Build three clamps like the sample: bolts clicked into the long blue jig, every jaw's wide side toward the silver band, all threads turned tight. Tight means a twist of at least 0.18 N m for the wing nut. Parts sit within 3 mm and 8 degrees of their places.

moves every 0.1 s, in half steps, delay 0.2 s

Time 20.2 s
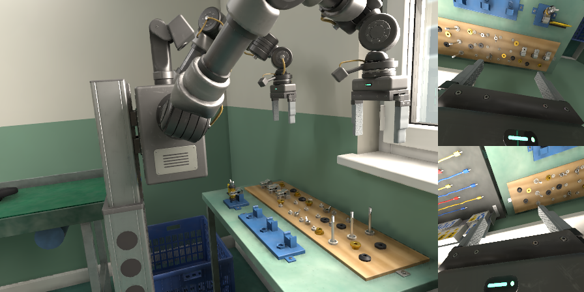C510 R585530413500600500476500597110e529449385 L558530519500600500476500597110e503436555

hold
B498500495
B492500484
B485500467
R492498495 B478501451
L493496491 B473502440
R493498493 B469502433
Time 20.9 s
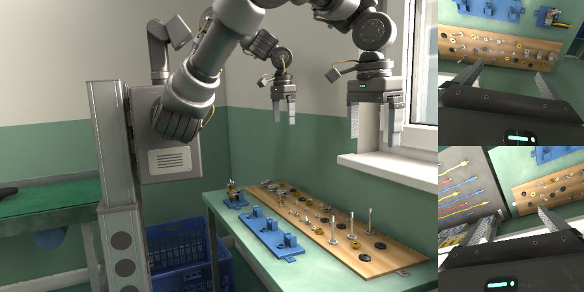C510 R572530401500600500484500599110e513449377 L554530508500600500484500599110e502436549

B467502431
B468502432
B471502436
B475501445
B481501460
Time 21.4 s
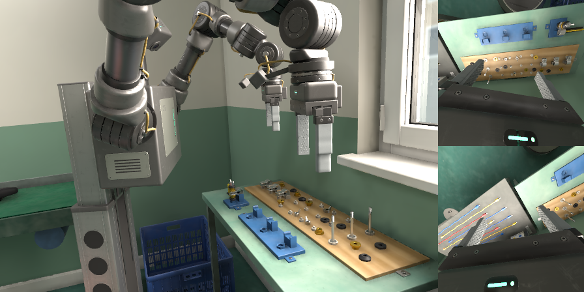C510 R527529369500600500509500600110e465449362 L537529478500600500509500600110e498436530

B488501475
R508500505 L505502507 B495500489
R510500505
hold
hold
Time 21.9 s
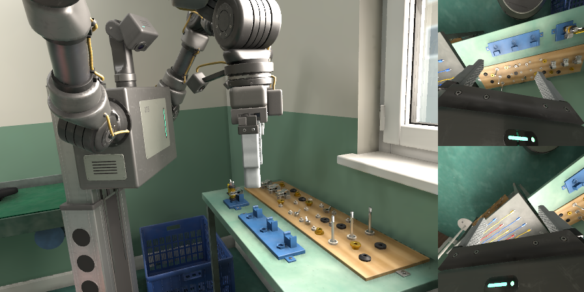C510 R511529362500600500518500598110e448449359 L530530470500600500518500598110e495436525

hold
hold
hold
hold
hold
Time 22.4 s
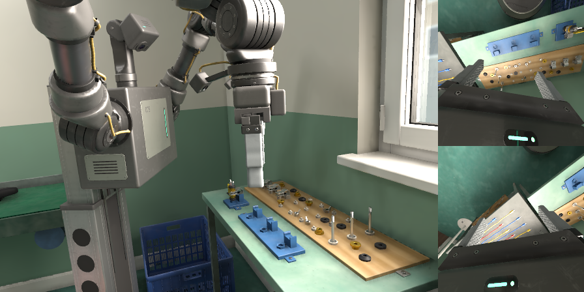C510 R511529362500600500518500598110e449449360 L530530470500600500518500598110e495436525

hold
hold
L517506492500468504460
L536518483499436510460
L554538477499418514460
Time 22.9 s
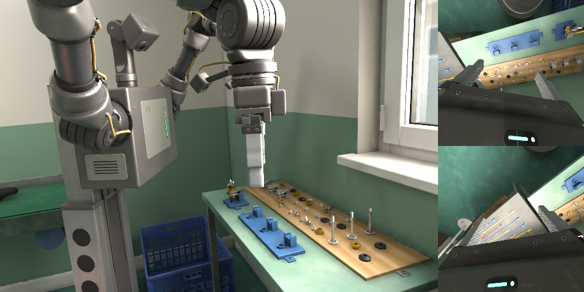C510 R511529362500600500518500598110e449449360 L531530469499600500512500599110e496437525

L561556474499416514460e584576488
L559570473497416512460e587584492
L555578473495414510460
L553582475491416509465
L550584477491416507500
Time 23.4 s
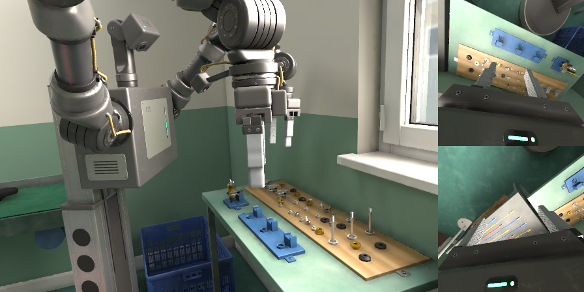C510 R511529362500600500518500598110e449449360 L545545462490599493439499579039e515454522

L550586477489416507500
L549588474489414505500
L548586476488416503500
L546588476486416501500
L546588480486416499500
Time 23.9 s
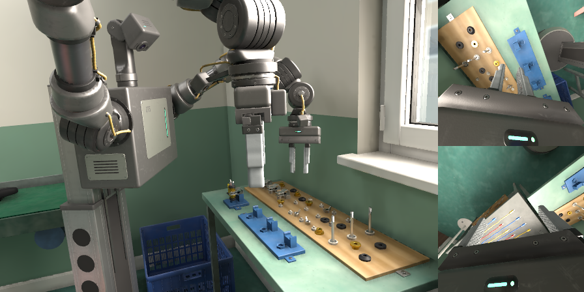C510 R511529362500600500518500598110e449449359 L556564457494598480404499527025e529475525

L544586480486416499500
L540576482486416497500
L536566483486414495500
L527548488489414491500
L521534492491420491500
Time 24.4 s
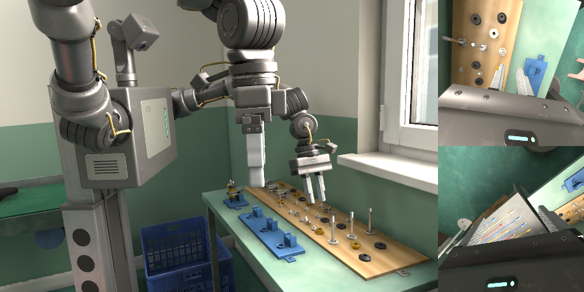C510 R512529362500600500518500598110e449449360 L567585452515594471413499451025e536494527

L510518497493448493500
L504508498496478498500
hold
hold
hold
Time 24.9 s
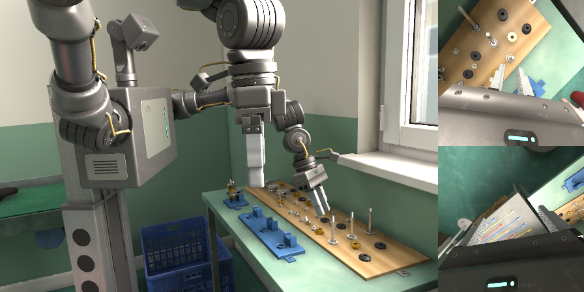C510 R511529362500600500518500598110e449449360 L569589452527593474431500427025e536500524

L509530491500500498500
L520562484
L522580480
L522570482
L517556486
L511540489
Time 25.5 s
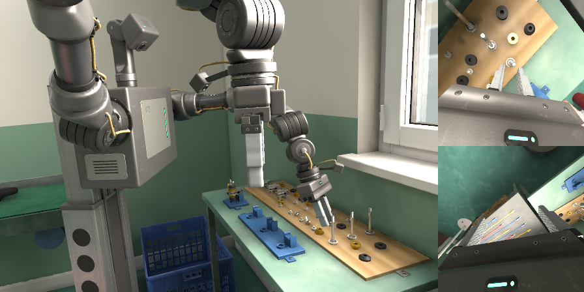C510 R511529362500600500518500598110e449449360 L573600449527593474431500427025e535510519

L507522495
L502510496
hold
hold
hold
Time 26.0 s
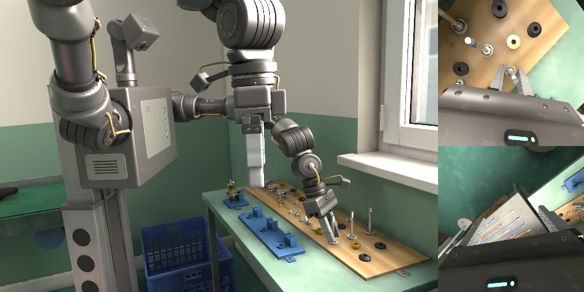C510 R511529362500600500518500598110e449449360 L575607447527593474431500427025e534516516

L500498502500500500475
hold
hold
hold
L500500500
hold
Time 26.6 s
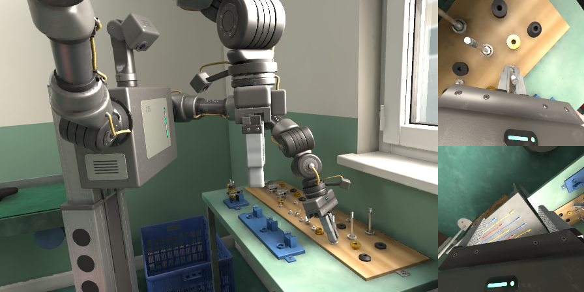C510 R511529362500600500518500598110e449449360 L575607447528593474431500427007e534515516

L500492500
L500476500
Re500502500 L491460509500492500500e505462511
L475454526500478500500
L458458544500466500500
L440466561500460500500
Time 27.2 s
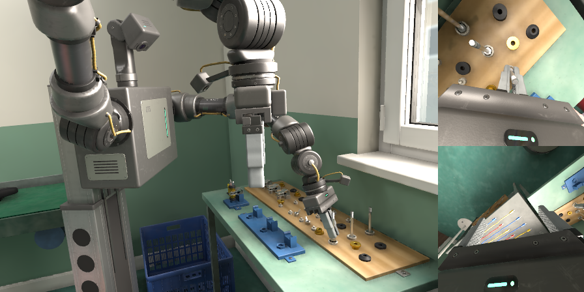C510 R512530362500600500518500598110e449450360 L574602448528593475434500425007e535510518

L429476572502460500500
L425484575502460500500
L424490577500460500500
L424492577500460500500
L423494577500460502500e498470504
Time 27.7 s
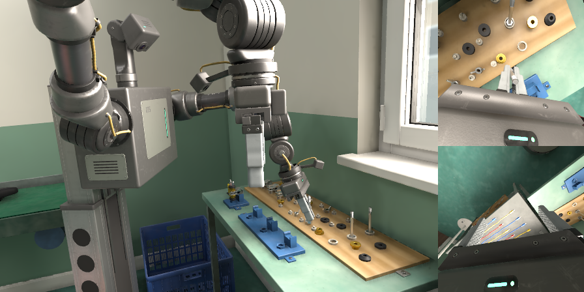C510 R511529362500600500518500598110e449450360 L559596463535592485461500408007e538504528

L420496579502458502500e491458487
L420500579502458502500e484446474
L420502579502458500500e483456468
L422506579502460500500e478456460
L420508579502460502500e478472458
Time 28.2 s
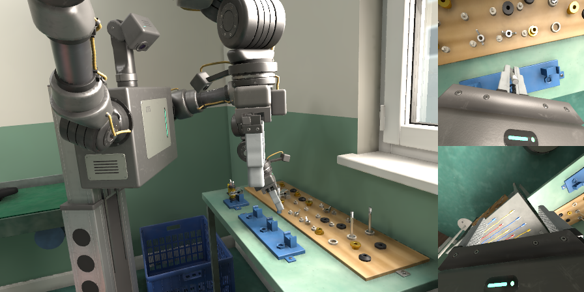C510 R511529362500600500518500598110e449449359 L540594481538592497493499400007e536495526

L427514574502460502500
L440524561502464502500
L458536542502472500500
L478542520
L493534505
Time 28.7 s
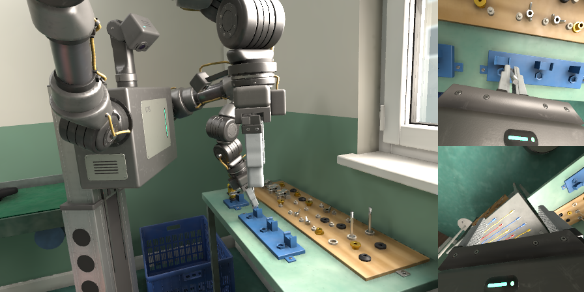C510 R511529362500600500518500598110e449449360 L523598498537593509525500403007e533494518

hold
L500506500
hold
hold
L500502502500500502500
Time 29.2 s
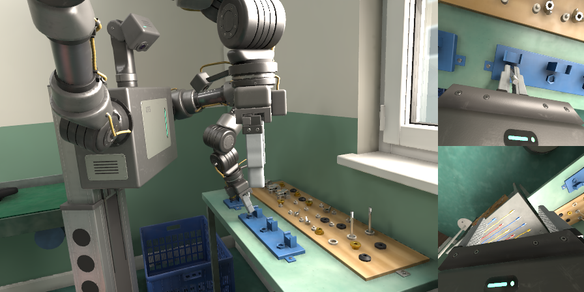C510 R511529362500600500518500598110e449449360 L522603499537592511528500404007e533499516

L500506502
L500512502
L498514500
L498512500
L500510500
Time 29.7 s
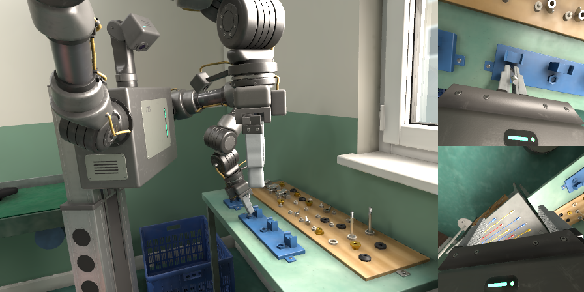C510 R511529362500600500518500598110e449449359 L522605500536593511528500404007e534501517

L500514500
L500520500
L500526500
L500532502
L500532502
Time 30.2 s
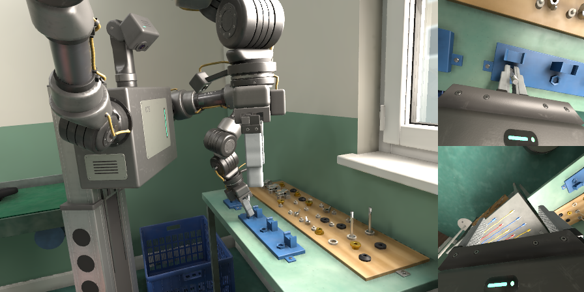C510 R511529362500600500518500598110e449449359 L522607499537592511528500404007e534502516

L500530502
L500520502
L500508502
L500502500
L500496500
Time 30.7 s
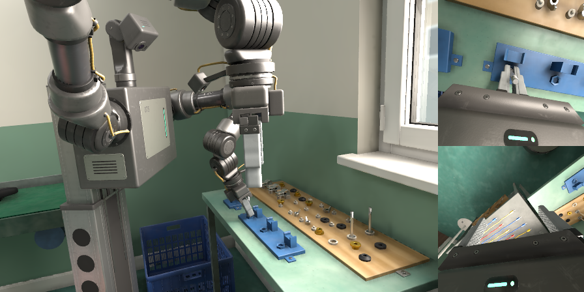C510 R511530362500600500518500598110e449450359 L522607500537592511528500404007e533502516

hold
hold
hold
hold
L500496500500500502513
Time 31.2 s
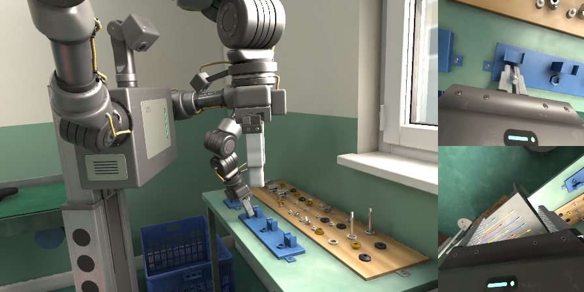C510 R511529362500600500518500598110e449449360 L522607500536592511528500404007e533502516

hold
hold
hold
L500486502
L500460502e495456506
L500428500500496502500e489420509
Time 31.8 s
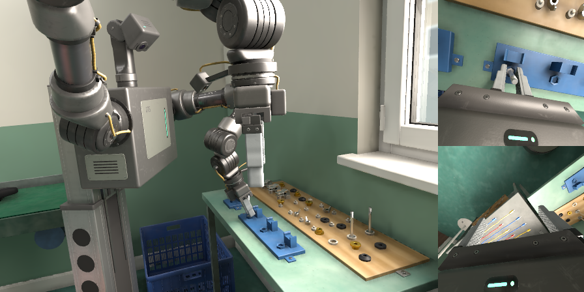C510 R511529362500600500518500598110e449449359 L522606499536593511528500404020e534501517

L498404500498490502500e475382510
L504392496497480506500e473374530
L515392489497468510500e475386548
L538412475495460514519
L564442462493456513500
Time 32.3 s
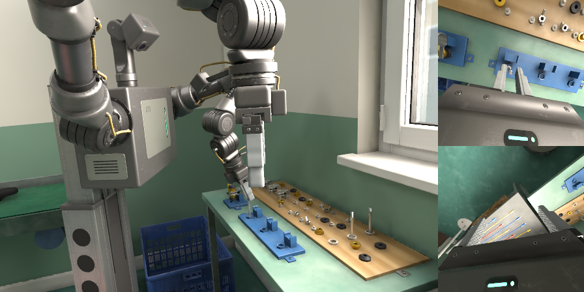C510 R511530362500600500518500598110e449449359 L522586499533594513537500407020e529476523

L583480451493456511500
L593514448491456511500
L595538453491458509500
L594552459489458509500
L592558466489458507500e516568477
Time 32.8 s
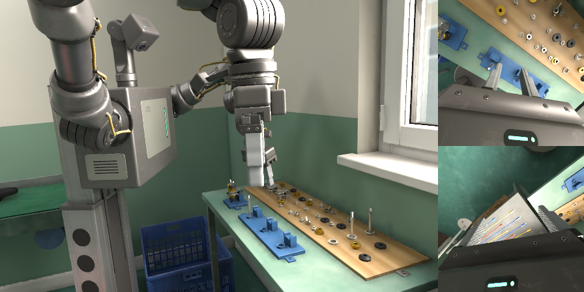C510 R511529362500600500518500598110e449449359 L539578489517597516568500426039e532478528

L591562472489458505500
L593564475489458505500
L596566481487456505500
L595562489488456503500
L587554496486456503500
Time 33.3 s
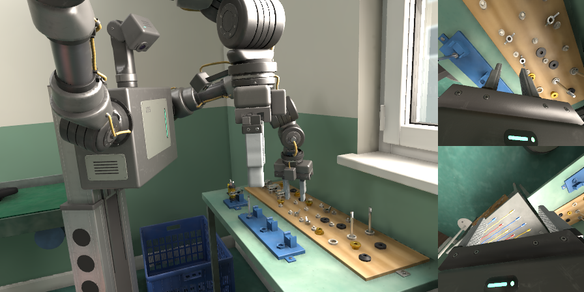C510 R511529362500600500518500598110e449450360 L564594481504599511591501458039e535496522

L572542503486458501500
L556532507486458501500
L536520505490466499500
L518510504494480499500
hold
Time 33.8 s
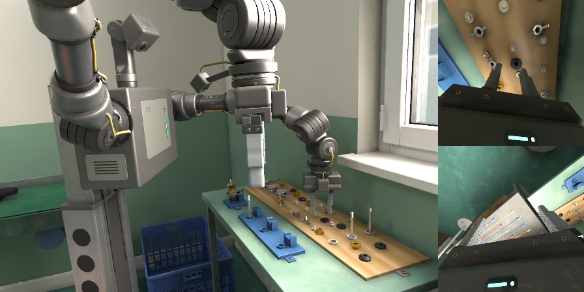C510 R511529362500600500518500598110e449450360 L580603481500600500600500491039e535511519

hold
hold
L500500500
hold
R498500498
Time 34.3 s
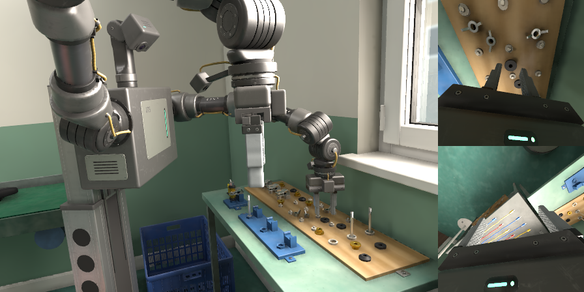C510 R511529362500600500518500598110e449450360 L581603481500600499600500494039e535512520

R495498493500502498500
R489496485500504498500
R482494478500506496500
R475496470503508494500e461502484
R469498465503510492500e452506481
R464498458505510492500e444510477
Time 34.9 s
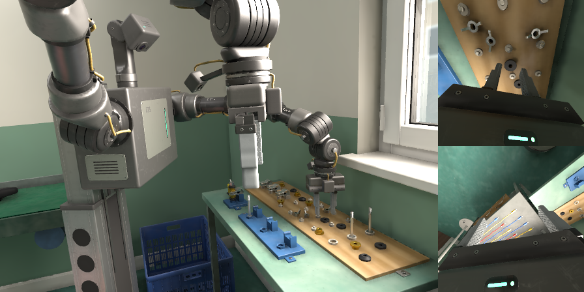C510 R508529358502600501521499598110e444450357 L581603481500600499600500494039e535512520

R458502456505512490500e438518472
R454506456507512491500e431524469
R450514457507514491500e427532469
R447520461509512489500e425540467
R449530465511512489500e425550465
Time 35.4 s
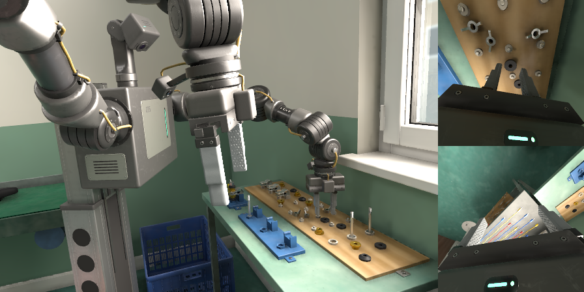C510 R498530348510599505531492595110e428455351 L581603481500600499600500494039e535512520

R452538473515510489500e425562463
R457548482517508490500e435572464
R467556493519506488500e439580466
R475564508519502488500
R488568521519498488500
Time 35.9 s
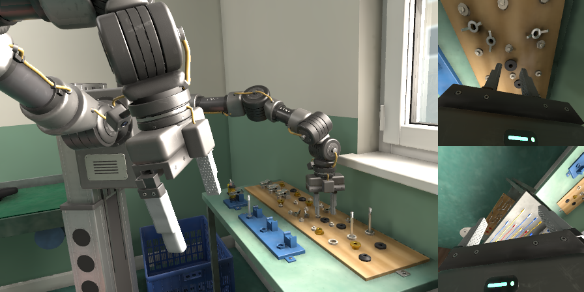C510 R487540342521596516536477590110e411471342 L581603481500600499600500494039e535512520

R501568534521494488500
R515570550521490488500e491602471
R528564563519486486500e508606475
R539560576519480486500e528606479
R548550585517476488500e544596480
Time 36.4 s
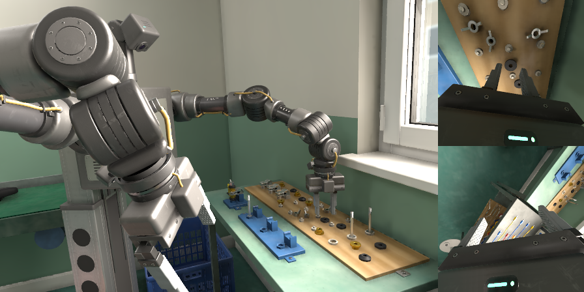C510 R488556351530589534528458586110e406495335 L581603481500600499600500494039e535512520

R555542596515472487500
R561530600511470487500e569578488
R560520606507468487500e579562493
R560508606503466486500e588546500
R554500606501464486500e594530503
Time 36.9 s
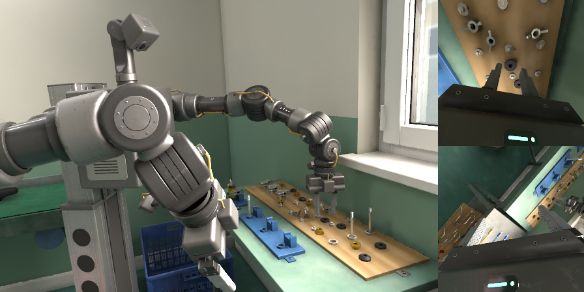C510 R502566374529581551502446584110e420515331 L581603481500600499600500494039e535511520

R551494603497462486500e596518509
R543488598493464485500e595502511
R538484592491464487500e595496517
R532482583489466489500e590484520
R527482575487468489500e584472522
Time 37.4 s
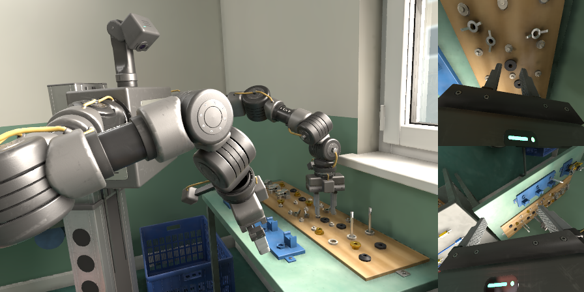C510 R513565398521580556471450582110e444519333 L581603481500600499600500494039e535512520

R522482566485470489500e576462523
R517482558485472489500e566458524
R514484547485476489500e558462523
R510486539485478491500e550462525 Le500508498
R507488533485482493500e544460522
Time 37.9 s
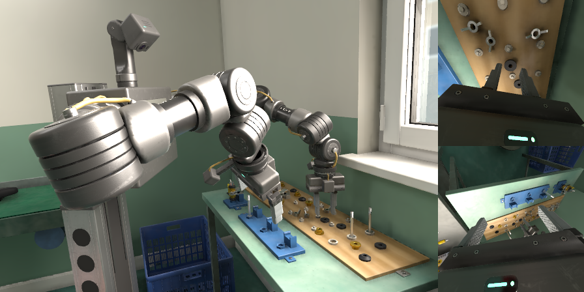C510 R519560413516585551447464577110e462511339 L581603481500600499600500494039e535511519

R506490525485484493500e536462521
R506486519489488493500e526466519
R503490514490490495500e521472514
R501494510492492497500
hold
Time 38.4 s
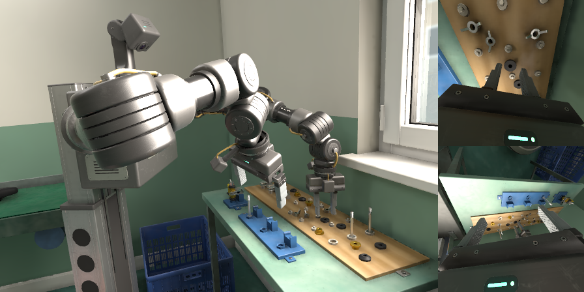C510 R520558419515589543436476573110e470502344 L581603481500600499600500494039e535513520

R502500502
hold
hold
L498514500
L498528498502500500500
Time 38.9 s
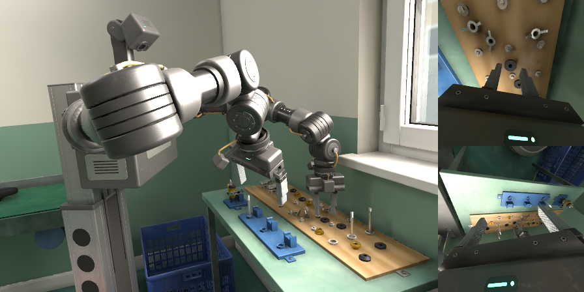C510 R521558420514590541434478572110e472501345 L581603481500600499600500494039e535513519

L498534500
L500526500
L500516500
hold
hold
